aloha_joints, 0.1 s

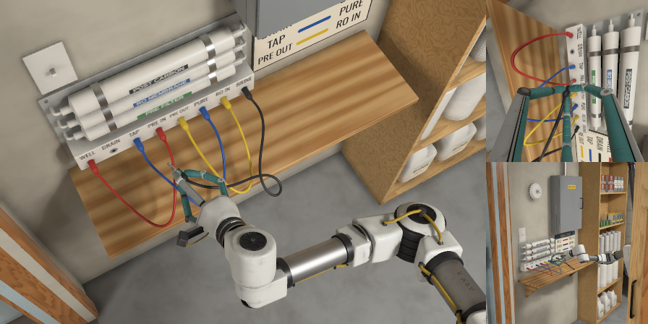R joints 71 17 -75 110 5 -89 111, 749 63 924, 88 7 -47, 42 -58 70, 9, tips 0 -10 198, 9 5 198, -11 6 199. Torso joints 219. Base. Camera 234 211 2092, 37 -21 -90, -49 -87 0
[1.246, 0.298, -1.310, 1.920, 0.080, -1.558, 1.944, 0.05, 0.000, -0.010, 0.198, 0.009, 0.005, 0.198, -0.011, 0.006, 0.199, 0.219, 0.000, 0.000, 0.000]

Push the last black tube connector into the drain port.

[1.245, 0.260, -1.298, 1.860, 0.060, -1.548, 1.991, 0.09, -0.001, 0.010, 0.190, -0.012, -0.008, 0.188, 0.015, -0.013, 0.185, 0.219, 0.000, 0.000, 0.000]
